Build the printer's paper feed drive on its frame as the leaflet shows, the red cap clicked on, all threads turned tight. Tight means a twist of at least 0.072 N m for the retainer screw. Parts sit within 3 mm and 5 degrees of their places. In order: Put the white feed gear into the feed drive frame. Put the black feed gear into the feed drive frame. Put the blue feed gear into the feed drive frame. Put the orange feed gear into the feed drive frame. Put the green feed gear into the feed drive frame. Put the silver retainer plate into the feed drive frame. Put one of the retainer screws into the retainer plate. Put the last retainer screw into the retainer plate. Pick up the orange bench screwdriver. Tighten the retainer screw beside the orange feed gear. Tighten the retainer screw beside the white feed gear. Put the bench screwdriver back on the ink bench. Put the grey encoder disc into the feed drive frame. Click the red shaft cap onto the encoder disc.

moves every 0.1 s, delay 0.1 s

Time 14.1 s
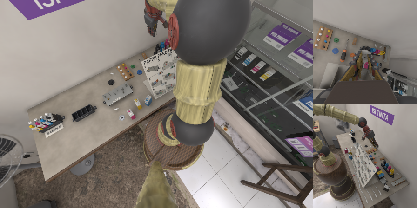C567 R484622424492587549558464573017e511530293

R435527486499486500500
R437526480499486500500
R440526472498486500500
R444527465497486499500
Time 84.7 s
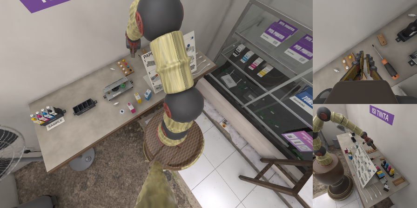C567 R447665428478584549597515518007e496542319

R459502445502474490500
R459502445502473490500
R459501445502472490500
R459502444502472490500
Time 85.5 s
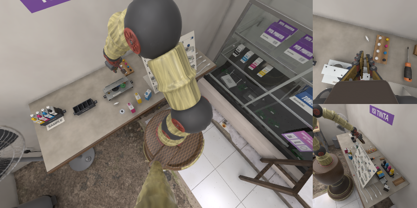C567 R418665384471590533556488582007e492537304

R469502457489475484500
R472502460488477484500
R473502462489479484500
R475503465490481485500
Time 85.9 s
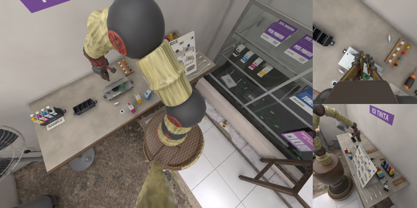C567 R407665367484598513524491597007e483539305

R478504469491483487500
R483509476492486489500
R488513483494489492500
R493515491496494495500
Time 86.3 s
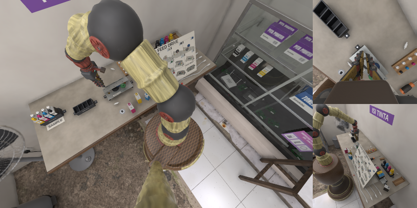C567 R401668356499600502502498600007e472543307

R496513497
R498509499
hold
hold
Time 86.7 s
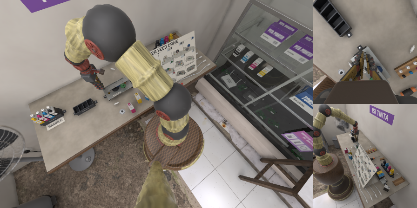C567 R401672355500600500500500600007e470545308

hold
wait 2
R498502501
hold
R498502501
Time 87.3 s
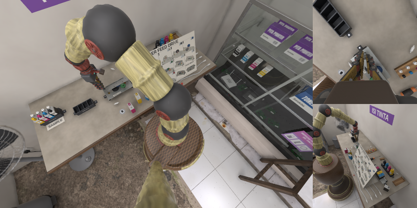C567 R400672356500600500501500600007e470545309

hold
R498501500
hold
R498504499
R498506499
R498508499
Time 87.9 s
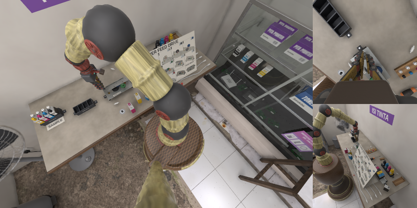C567 R400673356500600500501500600007e469545309

R498506500
R498506500
R498505500
R498504500
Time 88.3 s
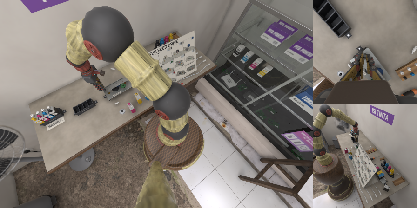C567 R400675356500600500501500600007e468546310

hold
hold
R498501500
R498499500
hold
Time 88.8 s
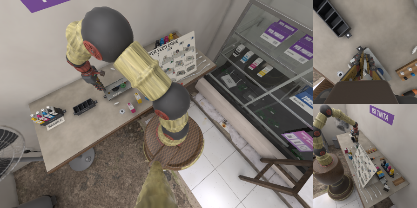C567 R400675356500600500501500600007e468546310

hold
R498499500500500500510
hold
hold
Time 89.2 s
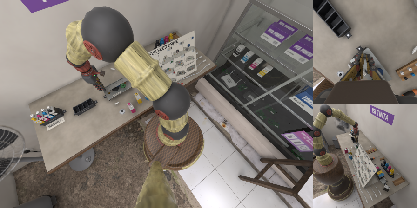C567 R400675356500600500501500600007e468546309

hold
hold
hold
hold
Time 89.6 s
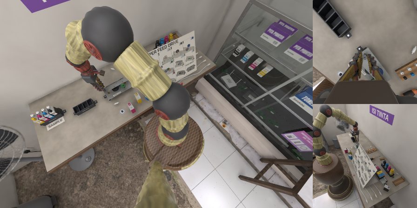C567 R400675356500600500501500600018e469546309

hold
R499489500
R501478502501502501500
R505474512503509506500
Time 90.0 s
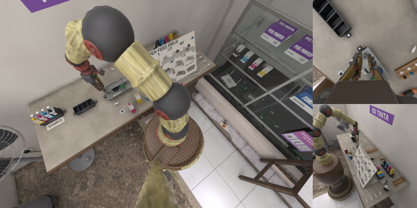C567 R400670356500600501501499600018e471544308

R512481522505517510500
R517489532507523514500
R520496536508526516500
R521500538509527517500
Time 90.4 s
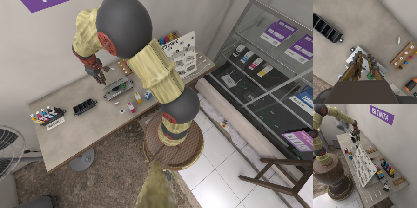C567 R407665368483598511531494595018e483539306

R521500540509527517500
R522500541508528516500
R524501544507530516500
R527501549504534515500
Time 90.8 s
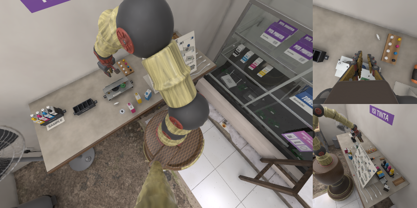C567 R416664385469590531567497575018e491537305

R531501554500536515500
R533500558496538514500
R535502559494538513500
R535501560494537513500
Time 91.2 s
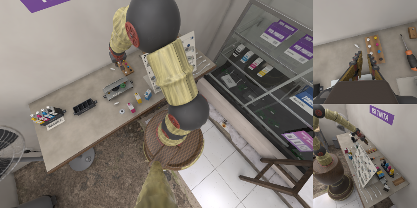C567 R430664408470585543593517532018e494540312

R535501559495536513500
R535501559495536514500
R535501559494536513500
R535501558492536511500
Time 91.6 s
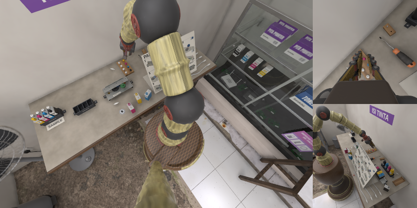C567 R444664432477585548592536481018e495544323

R533502556489534509500
R529508548485531505500
R524513541481527502500
R520520534480525500500
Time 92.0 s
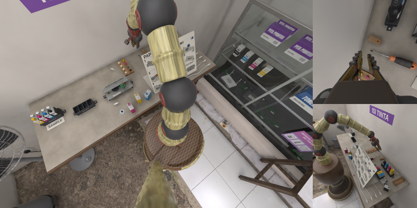C567 R457667452489592537570534437018e494552340

R519526531481524500500
R517528526482521499500
R515526523484519499500
R511522518488515499500
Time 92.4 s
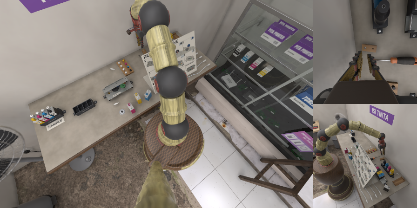C567 R463676462497599515550515415018e493565355

R509519513491512500500
R505516506495507500500
R502513501498503500500
R500507498
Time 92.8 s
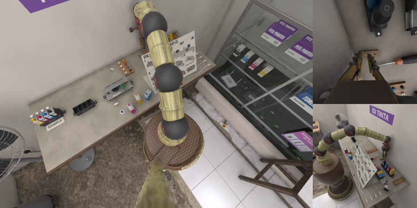C567 R466684467498600503537503407018e492580368

R500502499
hold
hold
hold
R500499498
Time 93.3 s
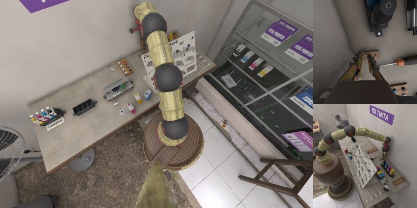C567 R467685468498600503537504407018e492581369

R500500498
R501506497
R503513497
R503515497
R501511498
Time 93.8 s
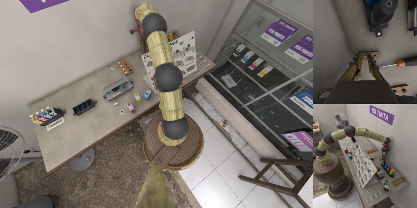C567 R467689467498600504537504407018e493582369

hold
hold
R500502498500500500483
hold
hold
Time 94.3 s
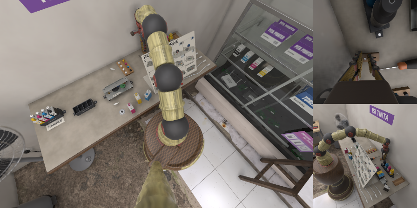C567 R468690467498600504537504407017e492582369

hold
R499502498
hold
hold
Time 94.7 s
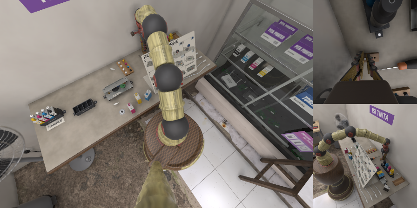C567 R468690467498600504537504407008e492582369

hold
hold
hold
hold
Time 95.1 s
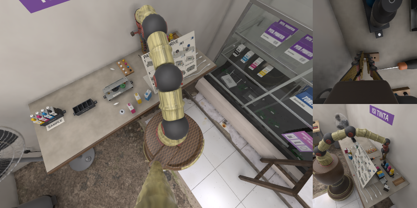C567 R467690467498600504537504407008e492582369

hold
R498492496502501500500
R495482493504501501500
R489473485509501503500
R484471477513502505500
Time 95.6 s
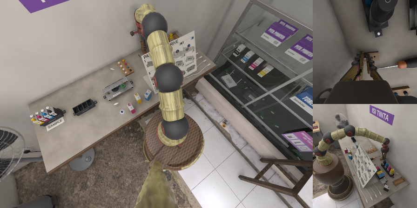C567 R466686465497600508536508407008e493574363

R480469469517503507500
R478466467519504508500
R477466466520504508500
R476469465519503508500
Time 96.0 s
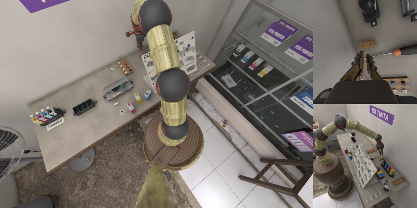C567 R458673454488594533529535411008e494554342

R473478461514502508500
R469487456509501508500
R467496450503501506500
R469500445497501505500
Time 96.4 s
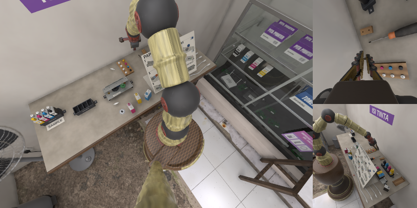C567 R448665438479584550522554419008e495545324

R477501440492502502500
R486501438488503499500
R492502439484503495500
R495502442481503493500
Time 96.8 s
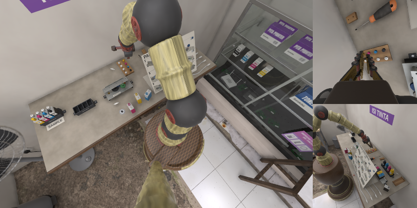C567 R441665414479588542518546413008e495540312

R495502446479502491500
R495503449479502491500
R495502455480502491500
R496504460483502492500
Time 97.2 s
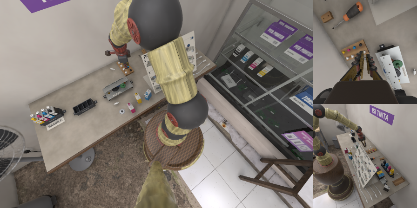C567 R440666392491598518518519404008e493538310

R497508469486502494500
R498513477490501495500
R498515487494500497500
R498513495497500499500
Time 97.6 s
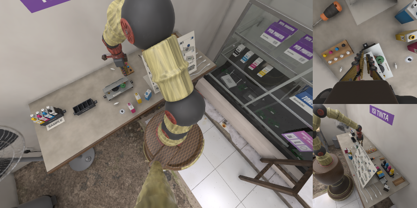C567 R440669380500600502518502402008e489539312

R498509499
hold
hold
hold
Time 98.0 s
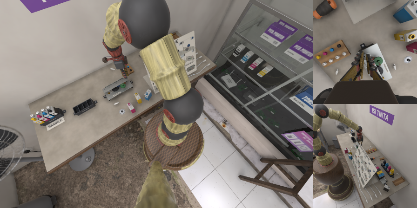C567 R440672380500600500517500402008e489540313

hold
R498504501
R498507501
R498508501
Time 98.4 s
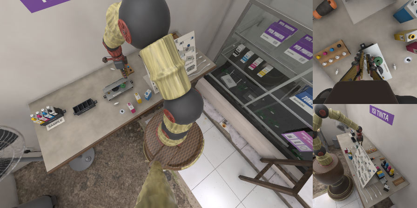C567 R439673380500600500517500402008e488541314

R499506501
R499505500
R499505500
hold
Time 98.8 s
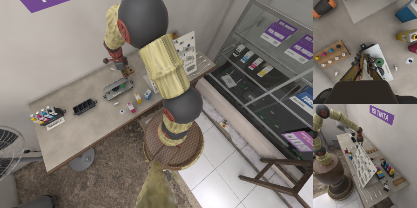C567 R439675380499600500517500402008e488541315

hold
R498500499
R498499499
hold
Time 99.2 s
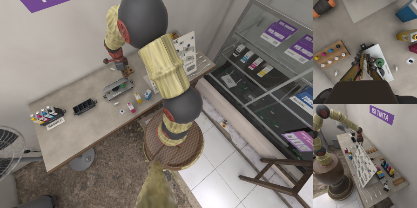C567 R439675380500600500517500402008e488541315

hold
R498499499500500500510
hold
R499499500
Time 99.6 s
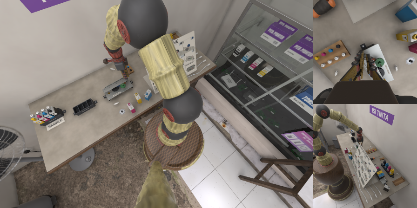C567 R439675380500600501517501402008e488541315

hold
hold
hold
R498501500
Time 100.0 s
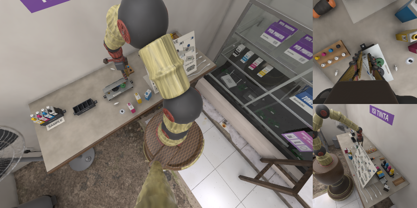C567 R440675380500600500517500402018e488541315

hold
hold
R498490500500500499529
R499478502500502500500
R500470513503507503500
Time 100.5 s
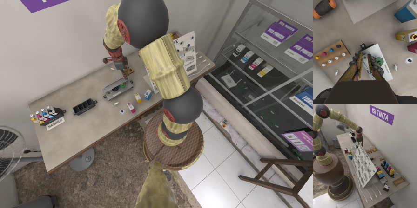C567 R439670380500600500517501401018e489540313

R504472525506513505500
R507481544509520507500
R510492558511525509500
R515500564511527509500
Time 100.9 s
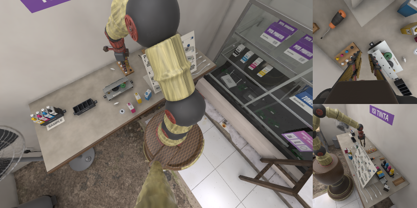C567 R442662397491599513490512401034e494538314

R521501561510528509500
R537501546506529506500
R551500531501530503500
R560504520495530501500
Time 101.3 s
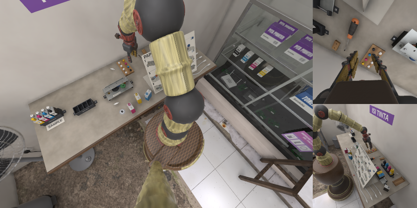C567 R457662416490597524451516414047e498540318

R558510516491529501500
R544525511489526501500
R527537507489521500500
R513541502491514500500
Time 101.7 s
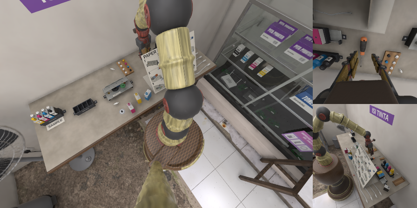C567 R475670422495599512423504436047e501544329

R506534501495509500500
R502524499498505500500
R500516498
R499508499
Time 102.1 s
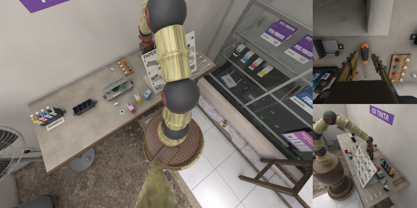C567 R477681422495600507418500443047e501549335

hold
R498501500
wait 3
R499509501
R498517501
